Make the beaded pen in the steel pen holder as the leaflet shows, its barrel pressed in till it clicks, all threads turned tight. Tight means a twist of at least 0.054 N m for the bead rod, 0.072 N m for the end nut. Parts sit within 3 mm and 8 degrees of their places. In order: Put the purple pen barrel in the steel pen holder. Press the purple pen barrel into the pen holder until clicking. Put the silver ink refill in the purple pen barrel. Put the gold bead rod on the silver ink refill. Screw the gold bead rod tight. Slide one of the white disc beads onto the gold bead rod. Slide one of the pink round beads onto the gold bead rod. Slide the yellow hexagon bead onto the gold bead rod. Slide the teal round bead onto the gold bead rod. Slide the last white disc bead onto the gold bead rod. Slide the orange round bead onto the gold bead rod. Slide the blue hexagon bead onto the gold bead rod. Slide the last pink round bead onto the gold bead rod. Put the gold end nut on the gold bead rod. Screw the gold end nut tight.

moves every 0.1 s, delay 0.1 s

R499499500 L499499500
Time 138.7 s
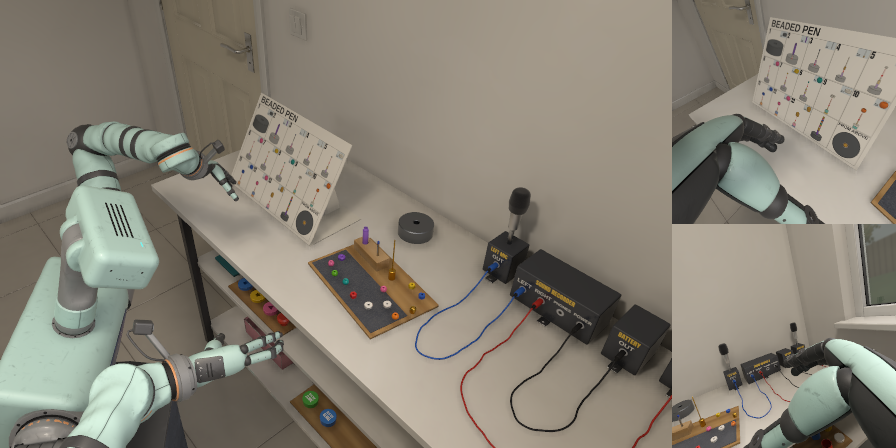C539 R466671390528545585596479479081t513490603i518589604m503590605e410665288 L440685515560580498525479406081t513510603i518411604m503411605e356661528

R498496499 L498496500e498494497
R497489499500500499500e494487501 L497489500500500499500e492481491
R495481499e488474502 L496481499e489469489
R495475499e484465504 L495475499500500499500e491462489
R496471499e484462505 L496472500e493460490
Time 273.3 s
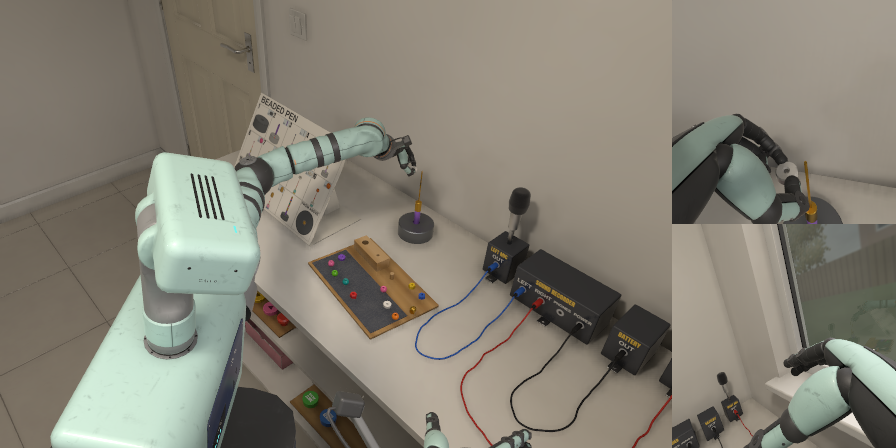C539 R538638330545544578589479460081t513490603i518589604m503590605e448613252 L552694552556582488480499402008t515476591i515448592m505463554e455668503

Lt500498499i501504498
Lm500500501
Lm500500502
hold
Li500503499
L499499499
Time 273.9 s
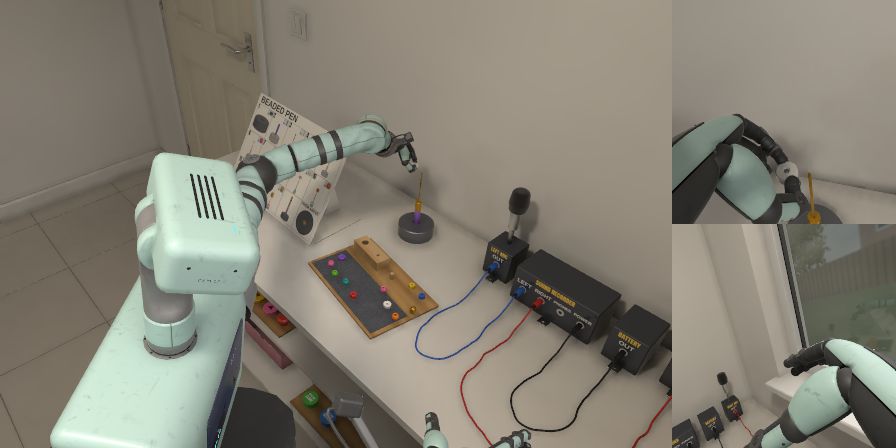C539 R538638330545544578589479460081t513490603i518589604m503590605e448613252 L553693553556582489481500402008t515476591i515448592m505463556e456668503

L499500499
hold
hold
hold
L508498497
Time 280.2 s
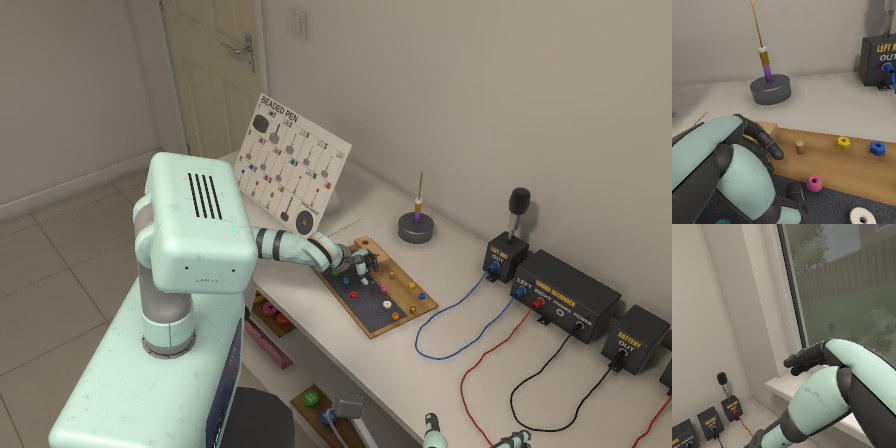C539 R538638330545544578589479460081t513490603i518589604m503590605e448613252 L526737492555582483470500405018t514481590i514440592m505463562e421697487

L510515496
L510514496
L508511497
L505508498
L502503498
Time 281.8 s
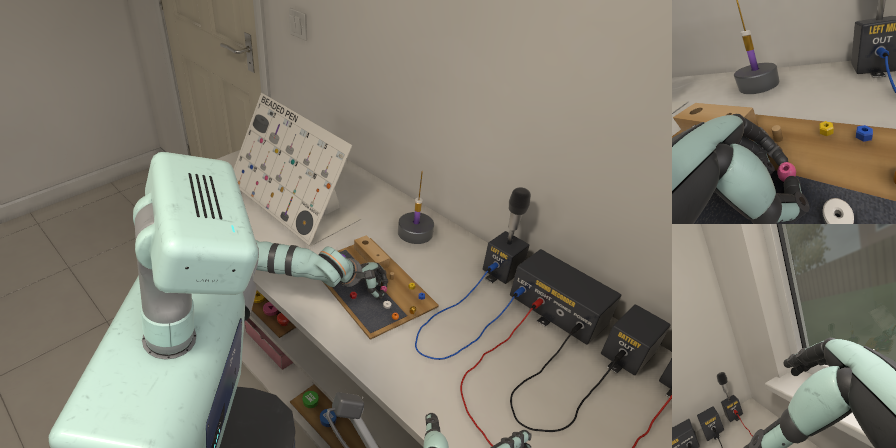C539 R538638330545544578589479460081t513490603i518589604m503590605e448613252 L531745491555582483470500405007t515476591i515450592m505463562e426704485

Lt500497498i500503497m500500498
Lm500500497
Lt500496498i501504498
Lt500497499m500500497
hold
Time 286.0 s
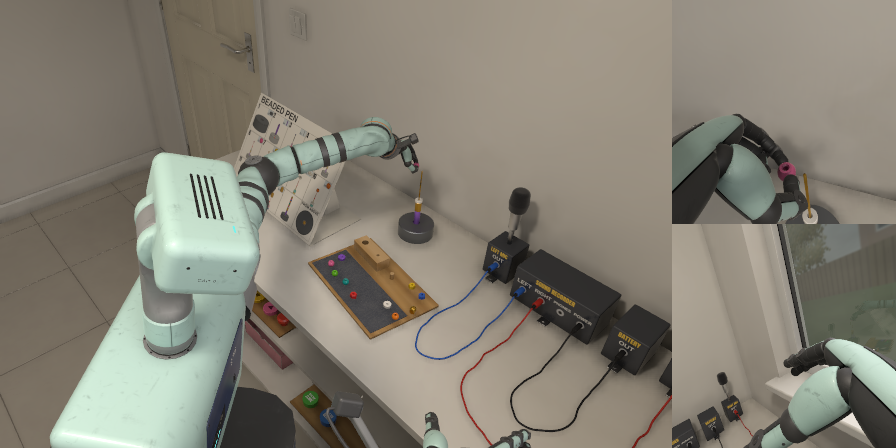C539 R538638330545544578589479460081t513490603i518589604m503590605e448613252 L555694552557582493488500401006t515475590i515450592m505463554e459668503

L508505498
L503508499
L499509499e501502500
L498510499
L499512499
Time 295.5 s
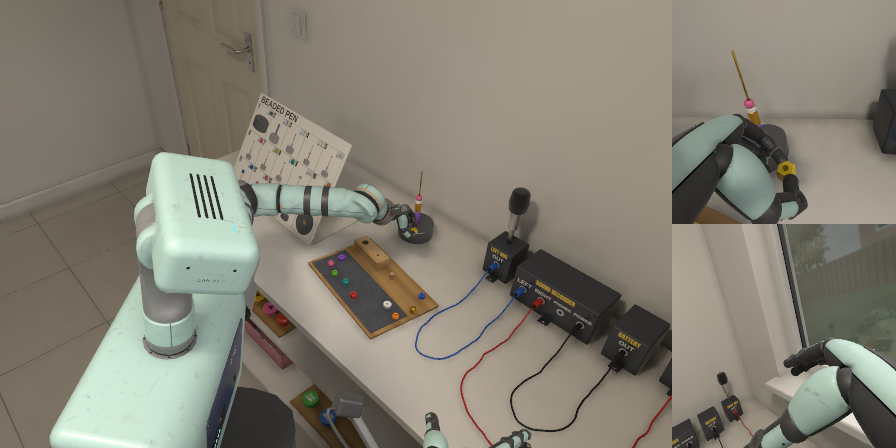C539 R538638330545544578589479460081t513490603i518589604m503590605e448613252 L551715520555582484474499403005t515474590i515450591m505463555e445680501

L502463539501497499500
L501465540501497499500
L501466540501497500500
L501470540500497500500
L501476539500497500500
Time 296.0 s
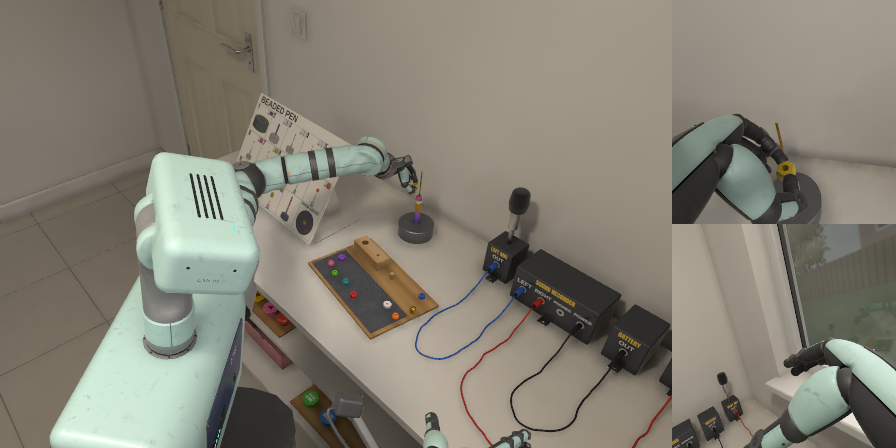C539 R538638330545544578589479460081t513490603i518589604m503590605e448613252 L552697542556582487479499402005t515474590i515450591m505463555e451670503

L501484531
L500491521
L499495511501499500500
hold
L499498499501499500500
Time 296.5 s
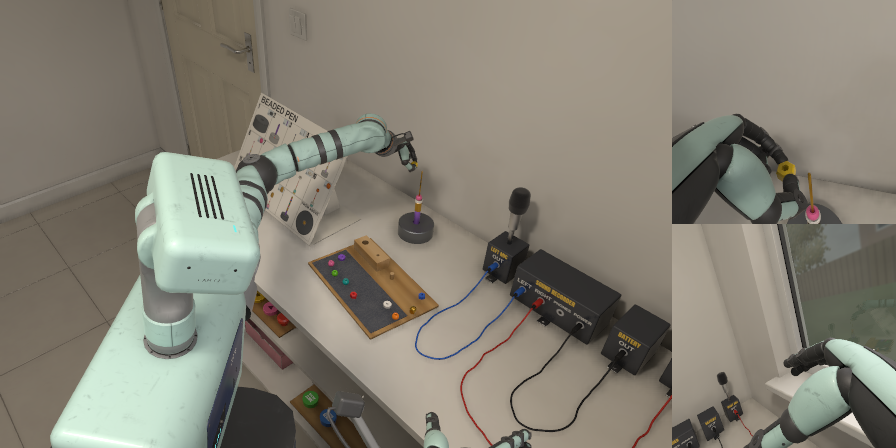C539 R538638330545544578589479460081t513490603i518589604m503590605e448613252 L553693553556582488480499402005t515474590i515450591m505463555e456667503

hold
hold
hold
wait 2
L498499498
hold
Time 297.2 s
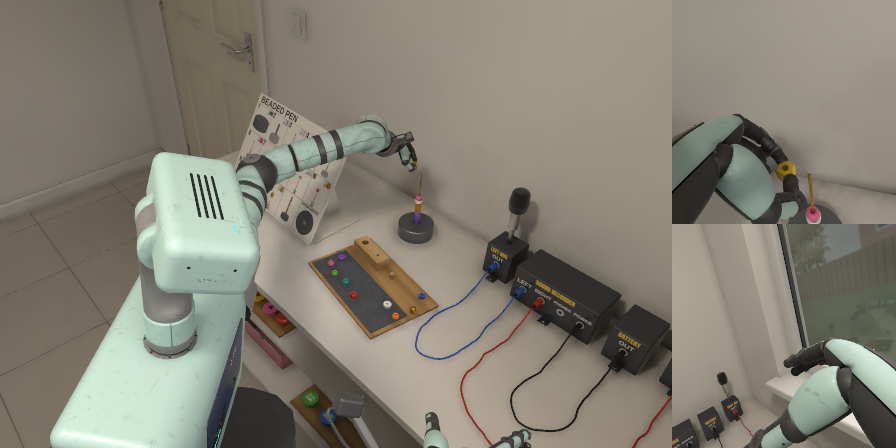C539 R538638330545544578589479460081t513490603i518589604m503590605e448613252 L553693553556582489481500402005t515474590i515450591m505463555e456667503

L499498499
hold
hold
L507499497
L514501496
L512503496
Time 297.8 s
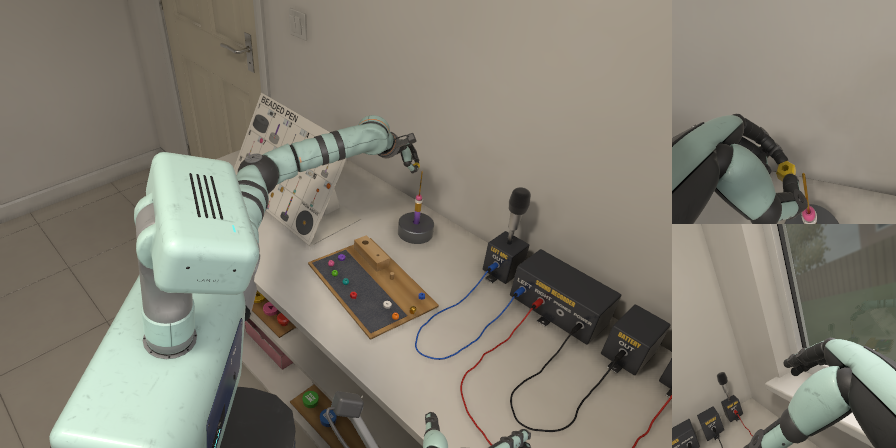C539 R538638330545544578589479460081t513490603i518589604m503590605e448613252 L556694552556582489481500402005t515474590i515450591m505463555e459667503

L506506498
L502508499
L500510499
L498515499
L498518499
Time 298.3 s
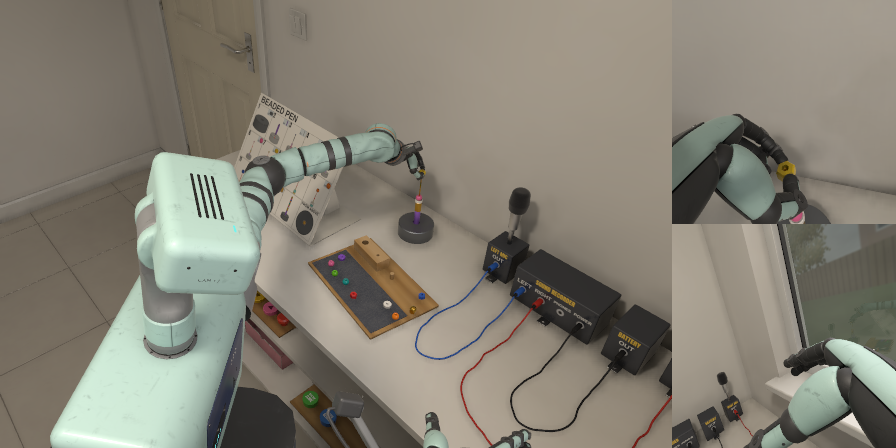C539 R538638330545544578589479460081t513490603i518589604m503590605e448613252 L558701552556582489481500402005t515474590i515450591m505463555e461669503

L499524498
L499528499
L499524499
L499517499
L498508499
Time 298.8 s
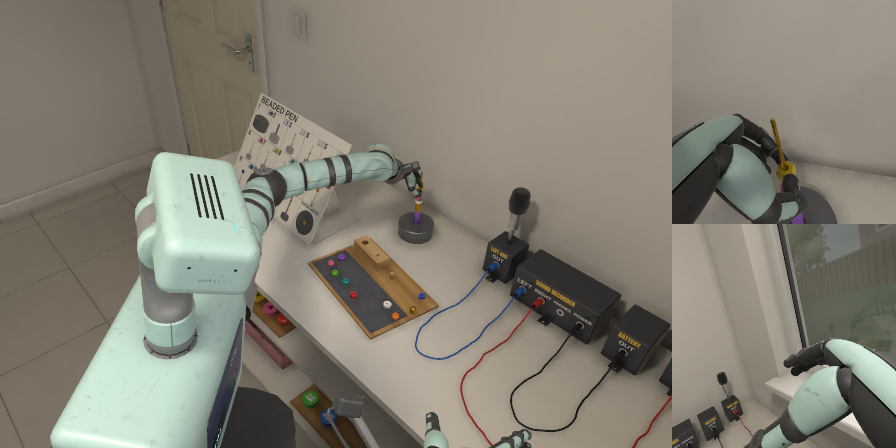C539 R538638330545544578589479460081t513490603i518589604m503590605e448613252 L558714551556582489481500402005t515474590i515450591m505463555e461676502

hold
hold
hold
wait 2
Lt500499500i500502499
Lt501500500i500501500
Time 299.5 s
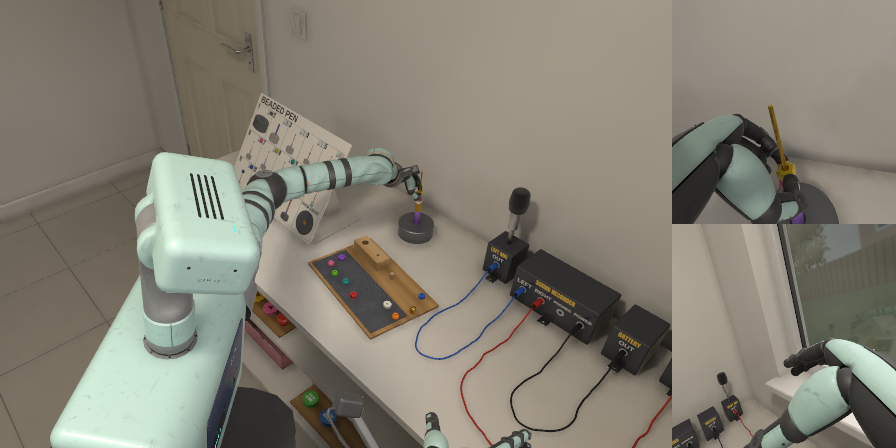C539 R538638330545544578589479460081t513490603i518589604m503590605e448613252 L558715551556582489481500402005t515474590i515450591m505463555e461677502

Lt500501500i500499500
Lt500502500i500498500
Lt499503500i500497500
Lt499503500i500497500
Lt499506501i499493500m500500503
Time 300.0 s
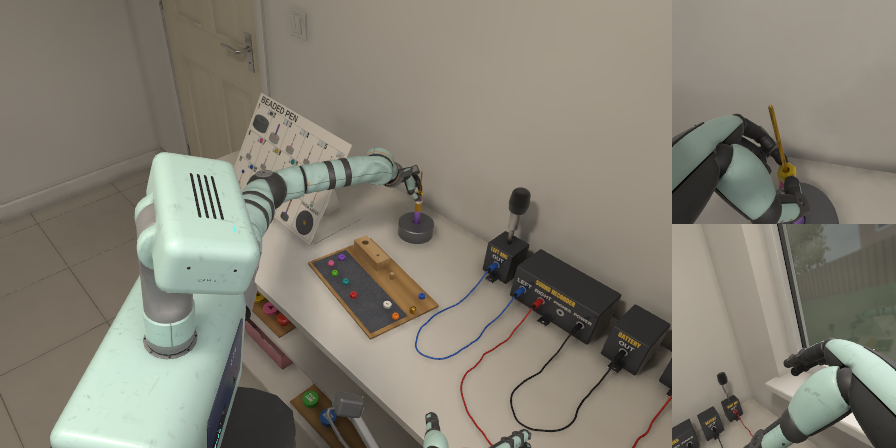C539 R538638330545544578589479460081t513490603i518589604m503590605e448613252 L558715551556582489481500402010t514477590i515446591m505463555e461677502

Lt500504500m500500505
Li499495500m500500505
Lm500500504
L494497500
L486495502m500500502e488493502
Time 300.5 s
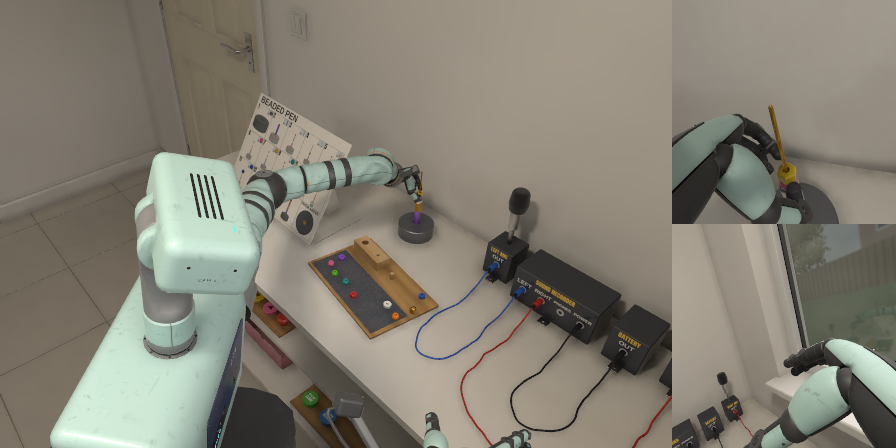C539 R538638330545544578589479460081t513490603i518589604m503590605e448613252 L557715551556582489481500402017t514481590i514440591m505463561e460677502

L480495496500503500500
L480497484500507499500
L482501474500511500500
L484504468500515500500
L483507467500517500500
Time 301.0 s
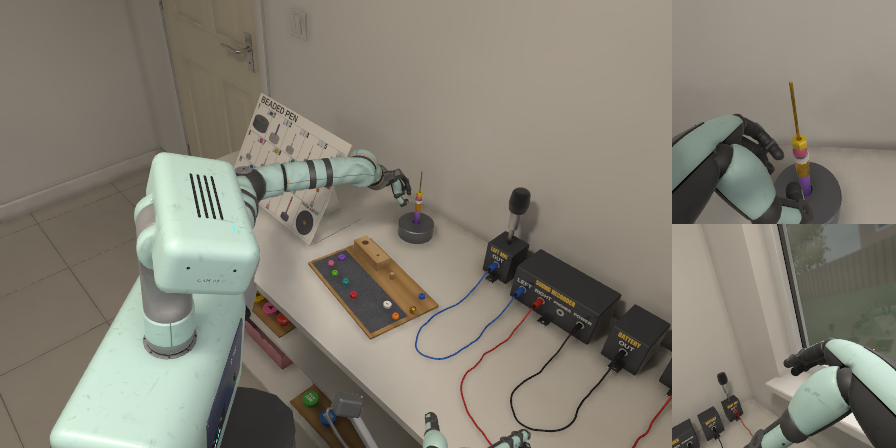C539 R538638330545544578589479460081t513490603i518589604m503590605e448613252 L548715542554582481466500406017t514481590i514440591m505463562e446675502

L479508470500517500500
L475508473499517500500
L474507475499518500500
L473507476500518500500
L471507477500517500500
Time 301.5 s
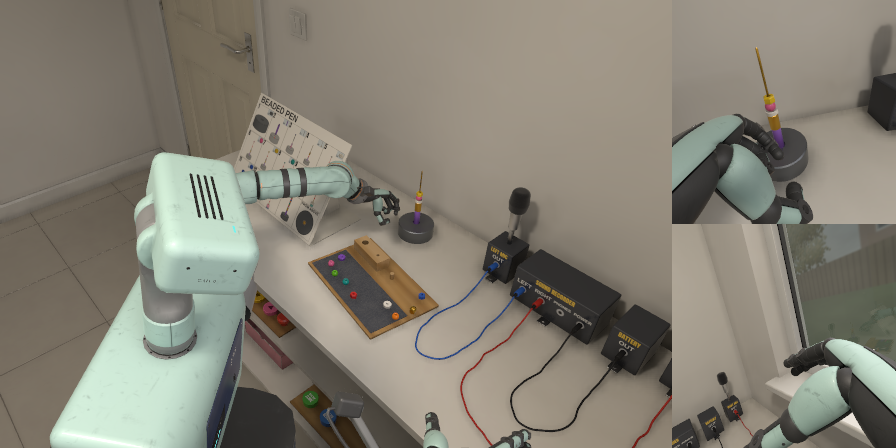C539 R538638330545544578589479460081t513490603i518589604m503590605e448613252 L535720527545582465438500421017t514481590i514440591m505463562e431678499

L471508477499517500500
L471508478499518500500
L470508478499518500500
L470508478499518500500
L471508478499518500500
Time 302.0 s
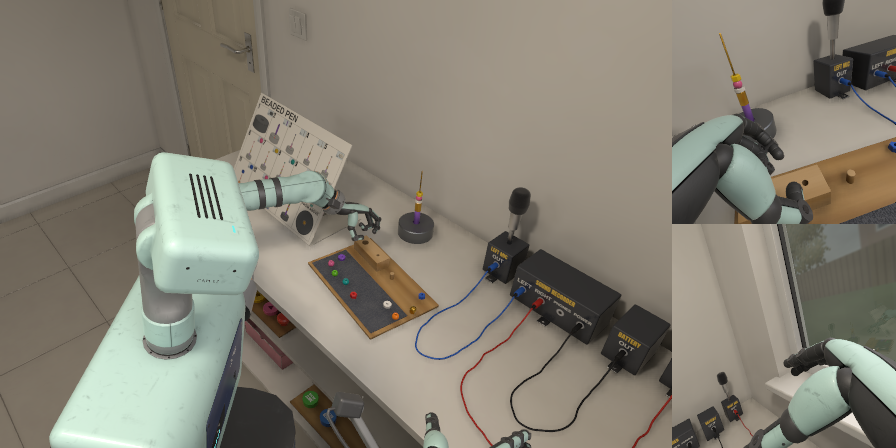C539 R538638330545544578589479460081t513490603i518589604m503590605e448613252 L518725515531582452417500445017t514481590i514440591m505463562e419685492

L471508478500517500500
L473510478500516500500
L476514479499515500500
L484517482499511500500
L494517488
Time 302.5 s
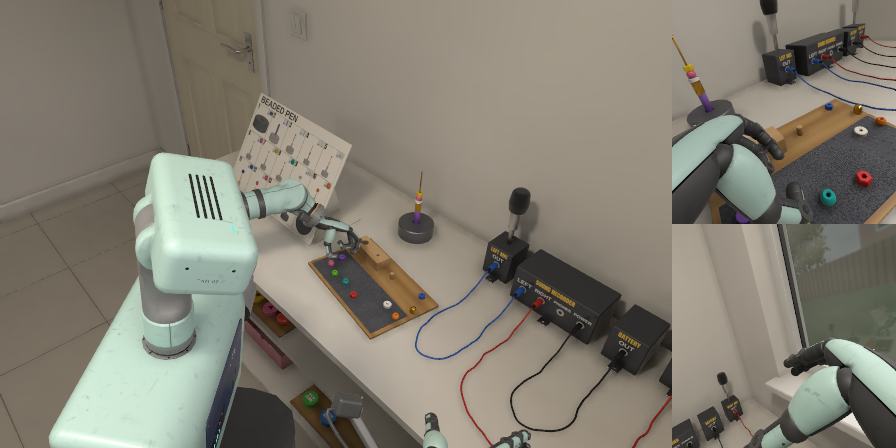C539 R538638330545544578589479460081t513490603i518589604m503590605e448613252 L505732504518582446405500469017t514481590i514440591m505463562e412691486

L500512494
L500505497
hold
hold
hold
L502505494
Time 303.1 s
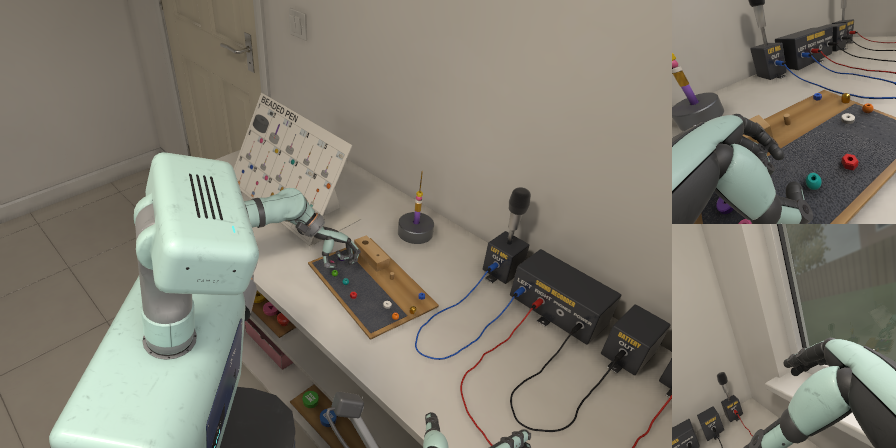C539 R538638330545544578589479460081t513490603i518589604m503590605e448613252 L505736503517582445405500470017t514481590i514440591m505463562e412693485

L504512489
L504515488
L503514489
L502511490
L501507493
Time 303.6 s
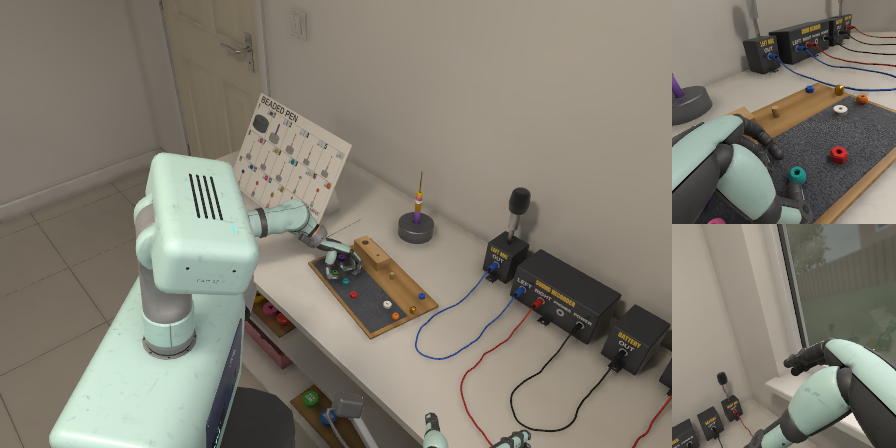C539 R538638330545544578589479460081t513490603i518589604m503590605e448613252 L507743498517582445405500470017t514481590i514440591m505463562e413697483

L500503496
hold
hold
Lt500497500i500503500
Lt500495500i500505500
hold
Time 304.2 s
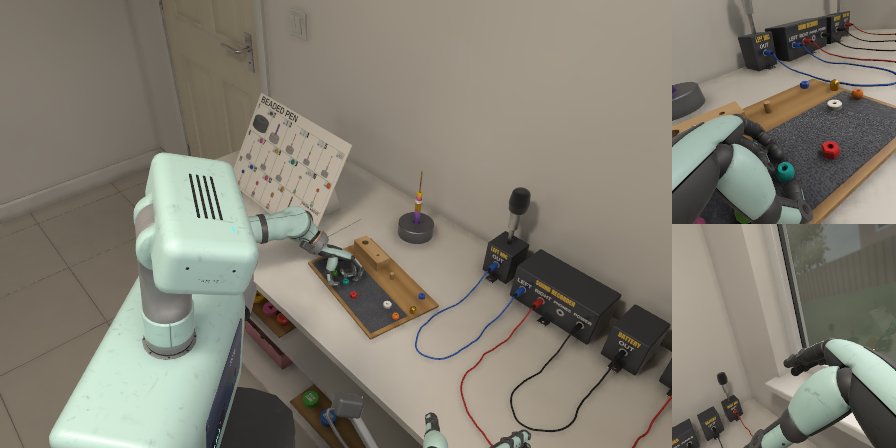C539 R538638330545544578589479460081t513490603i518589604m503590605e448613252 L507745496517582445405500470015t514480590i514441592m505463562e413698482

Li501505500
Lt500498500i501505500
Li500505500
Lt500498500i500505500
Lt500497500i500505500
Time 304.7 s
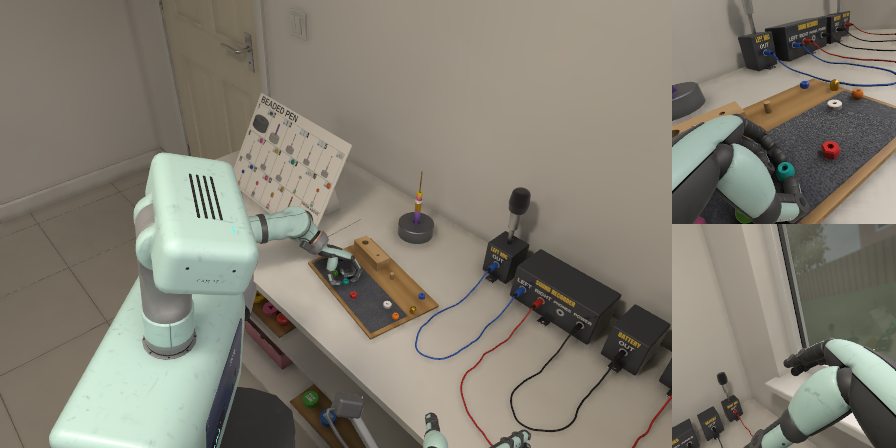C539 R538638330545544578589479460081t513490603i518589604m503590605e448613252 L507745496517582445405500470007t514476590i515449592m505463562e413698482

Lt500500499i500501499
Lt500498499i500503498m500500498
Li501503498m500500497
Lt501496499i501504499
Lm500500497
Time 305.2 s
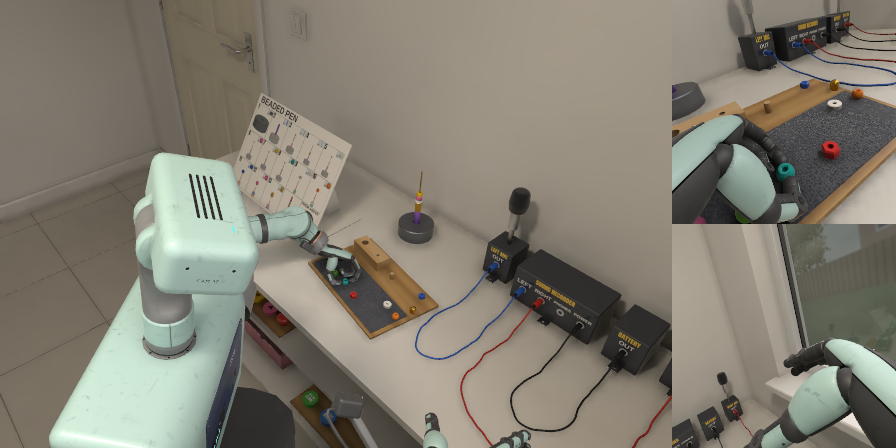C539 R538638330545544578589479460081t513490603i518589604m503590605e448613252 L507745496517582445405500470006t514475590i515450591m505463560e413698482

Lt501496498
Li500504498m500500497
Lt500496499
L500494500
L500489500m500500498
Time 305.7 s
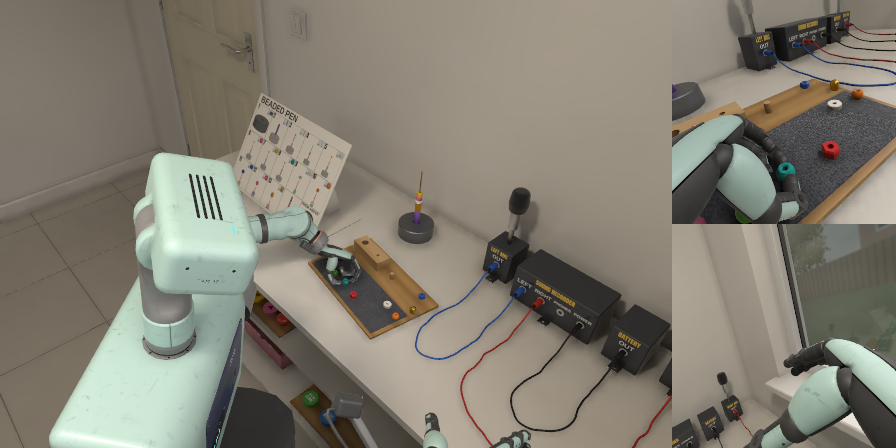C539 R538638330545544578589479460081t513490603i518589604m503590605e448613252 L507745496517582445405500469005t515474590i515450592m505463556e413698483

L501482501
L504477503500498500500
L514474510500492500500
L525473518500487500500
L530473521500484499500
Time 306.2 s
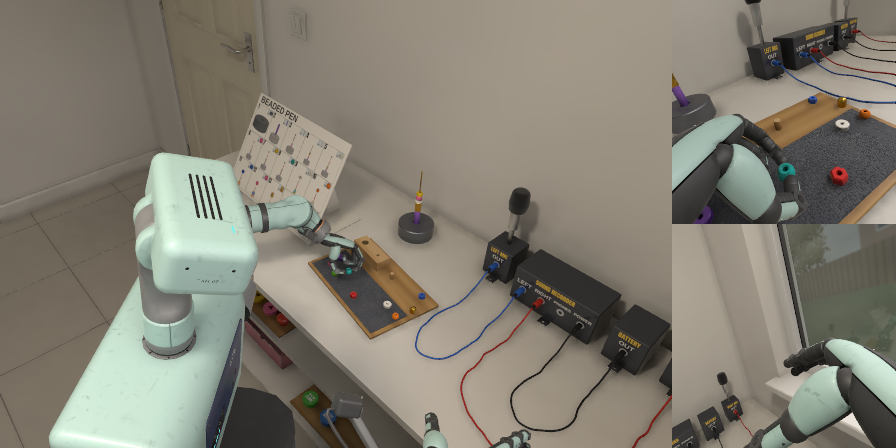C539 R538638330545544578589479460081t513490603i518589604m503590605e448613252 L512734500521582447408499462005t515475590i515450592m505463555e415690488

L532474523500483499500
L531474524500482500500e520483516
L530474524500482500500
L528473525501483499500
L526473527501483499500
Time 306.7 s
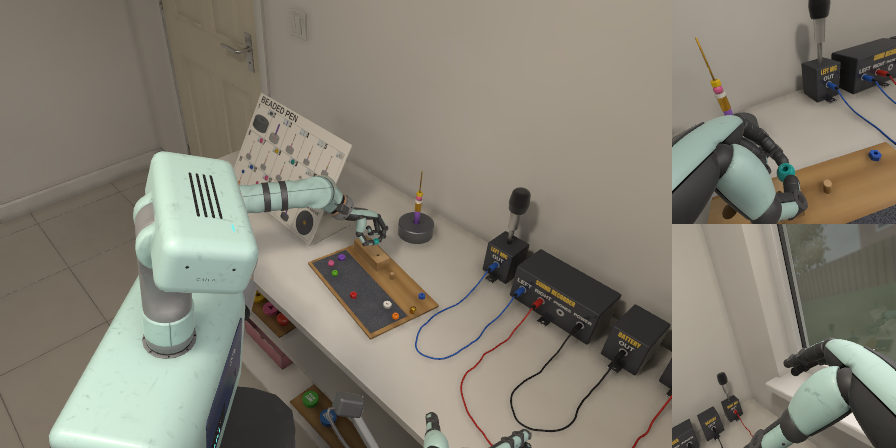C539 R538638330545544578589479460081t513490603i518589604m503590605e448613252 L530721513537582456424499435005t515475590i515450592m505463555e426680497

L524474529501482500500
L522474531501482500500
L519474533501482500500
L518473534500482500500
L516473535501482500500
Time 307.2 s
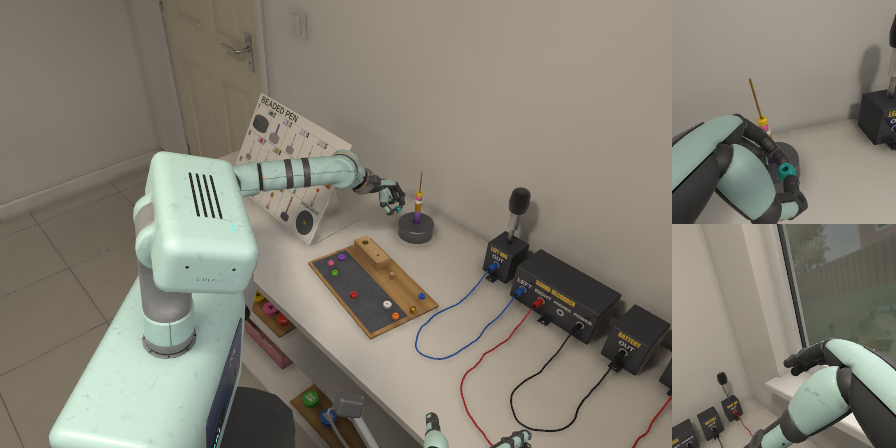C539 R538638330545544578589479460081t513490603i518589604m503590605e448613252 L543707531549582470449499414005t515475590i515450592m505463555e440670502

L515474536501483499500
L514476534501484500500
L512478531501485500500
L509481524501488500500
L505487516501491500500
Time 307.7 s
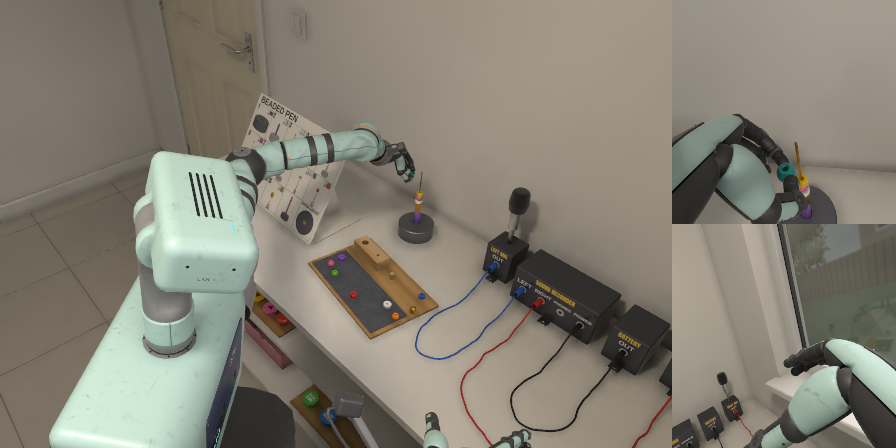C539 R538638330545544578589479460081t513490603i518589604m503590605e448613252 L552695549556582485475499403005t515475590i515450592m505463555e454661503

L501492508
L499496502
hold
hold
L507500498
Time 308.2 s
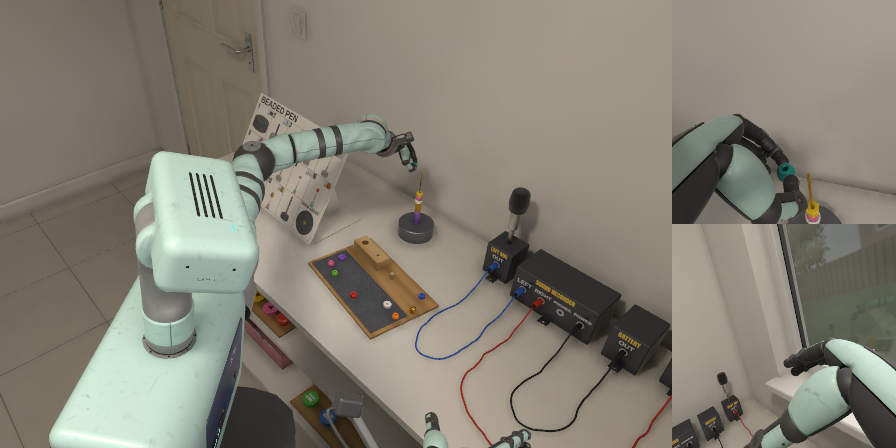C539 R538638330545544578589479460081t513490603i518589604m503590605e448613252 L553693553556582489481500402005t515475590i515450592m505463555e455659503

L514501496
L512503497
L507506498
L502508499
L499509499
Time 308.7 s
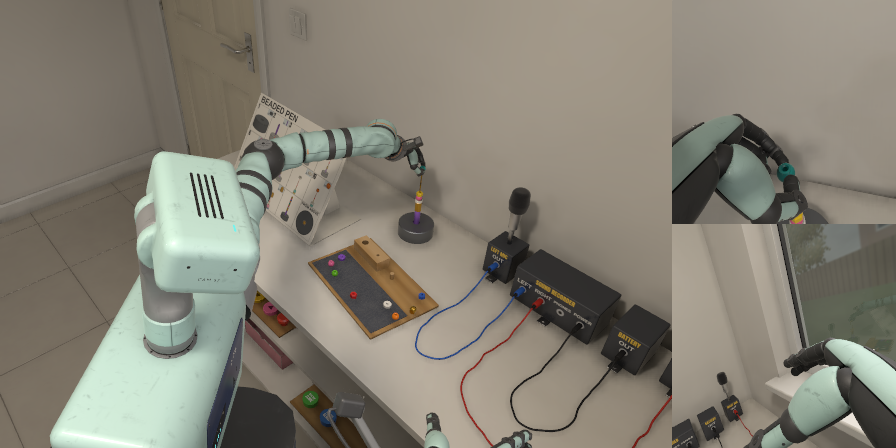C539 R539638330545544578589479460081t513490603i518589604m503590605e448613252 L558697552556582489481500402005t515475590i515450592m505463555e461658503

L498511499
L498514499
L499519499
L499523499
L499522499e503510499
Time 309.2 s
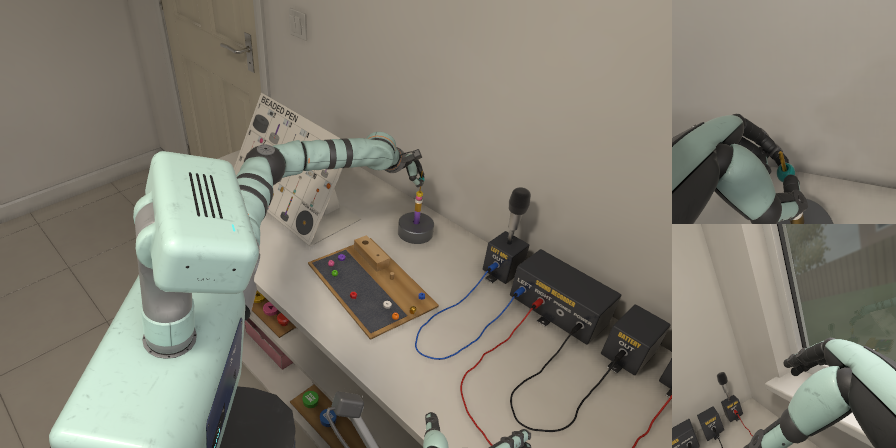C539 R538638330545544578589479460081t513490603i518589604m503590605e448613252 L558707552556582489481500402005t515475590i515450592m505463555e461663503

L498516499
L498507499
hold
hold
hold
hold
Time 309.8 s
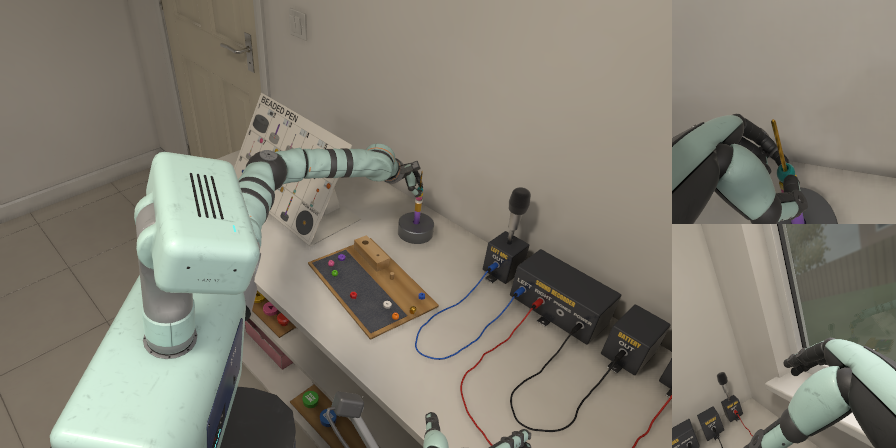C539 R538638330545544578589479460081t513490603i518589604m503590605e448613252 L558712552556582489481500402005t515475590i515450592m505463555e462665503

Lt500497499i500503499
Lt500499500i500501500
Lt500501500i500499500
Lt500501500
Lt500502499i500498499
Lt500503500i500498499
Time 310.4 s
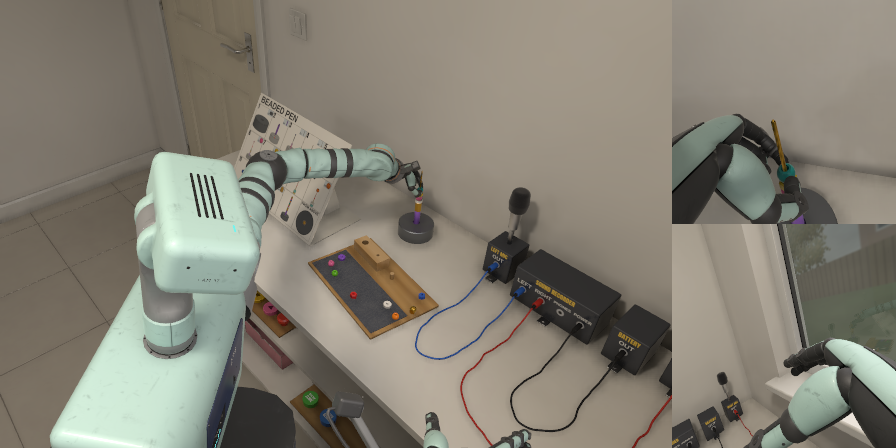C539 R538638330545544578589479460081t513490603i518589604m503590605e448613252 L558712552556582489481500402008t514476591i515449592m505463555e462665503

Lt499506501i499493500m500500501
Lt499506501i499492500m500500504
Lt499503500m500500505
Lt500500499m500500505
L497497499m500500504
